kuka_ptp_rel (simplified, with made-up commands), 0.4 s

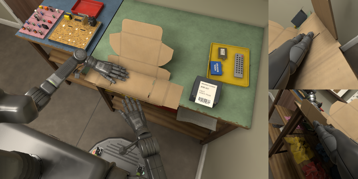R joints -19 29 -25 129 24 -35 -10, 293 -67 767, 30 28 -91, 67 62 41, 28, tips 56 104 74, 27 140 101, 5 154 101, -16 139 103, -39 120 88. L joints 32 23 -26 65 91 -75 -91, 482 126 732, 8 -37 -92, 2 93 -37, 30, tips 55 -103 75, 26 -144 97, 3 -153 102, -18 -143 99, -39 -119 90. Torso joints 289. Base. Camera 88 -228 1621, 37 22 -90, 36 -93 -7

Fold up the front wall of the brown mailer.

R: PTP_REL {A1 13.55, A2 0.46, A3 -1.09, A4 -2.55, A5 6.26, A6 -14.68, A7 1.93}
R: GRIP(28.1)
R: SET_middle({middle_x 0.1, middle_y 0.2, middle_z 1.0})
R: SET_ring({ring_x -0.7, ring_y 2.2, ring_z -2.2})
L: PTP_REL {A1 -0.02, A2 0.05, A3 0.01, A4 0.21, A5 -0.02, A6 0.00, A7 0.15}
L: GRIP(14.8)
L: SET_thumb({thumb_x -0.7, thumb_y -0.9, thumb_z -1.0})
L: SET_ring({ring_x 0.5, ring_y -1.0, ring_z -1.1})
L: SET_little({little_x -0.5, little_y -1.8, little_z -1.5})
SET_torso({t1 -0.9})
